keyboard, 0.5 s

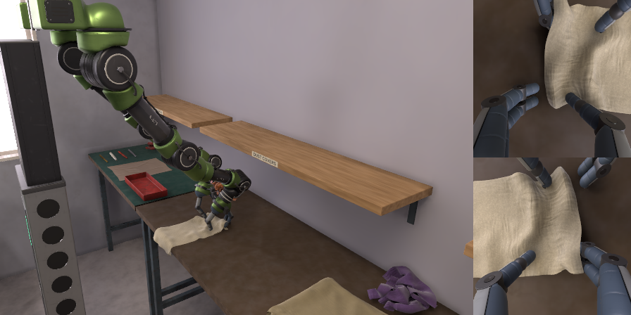R -80 806 1419, -16 96 24, 83 -1 55, 50, tips 0 -34 145, 12 33 147, -12 33 146. L -121 807 1533, 23 95 -22, -83 8 -55, 40, tips 0 29 145, 12 -28 146, -12 -28 146. Base. Camera 1607, 0 33 94, 100 0 0

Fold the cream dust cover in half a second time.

R> d4 r25 s1 i4 l5 L> a4 r25 w1 i2 l4 thumb 0 0 1
